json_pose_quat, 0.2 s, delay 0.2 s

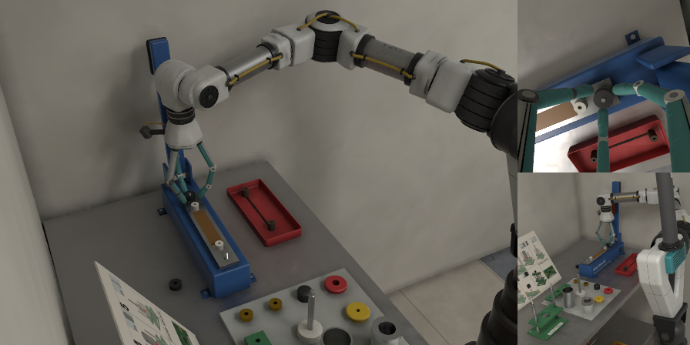R 610 -503 97, 0 0 -100, -81 -58 0, 31, tips 0 -22 199, 19 10 199, -20 10 199. Base. Camera 916 564 918, -34 -75 -57, -91 42 -1
{"arm": {"position": [0.610, -0.503, 0.097], "rotation": [0.002, -0.889, 0.457, 0.000], "gripper": 0.031, "thumb": [0.000, -0.022, 0.199], "index": [0.019, 0.010, 0.199], "middle": [-0.020, 0.010, 0.199]}, "base": [0.000, 0.000, 0.000]}

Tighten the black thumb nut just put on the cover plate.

{"arm": {"position": [0.610, -0.503, 0.101], "rotation": [0.000, -0.997, 0.074, 0.002], "gripper": 0.033, "index": [0.020, 0.011, 0.200], "middle": [-0.020, 0.011, 0.199]}}
